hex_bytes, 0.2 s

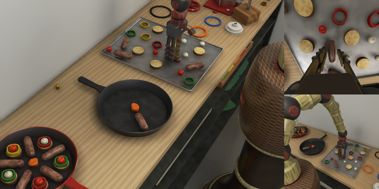R 229 1192 1550, 1 100 -1, 64 0 77, 42. Base. Camera 1226, 5 68 73, 100 -7 0

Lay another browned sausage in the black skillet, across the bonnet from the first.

8037FA80E800800800D39800800800
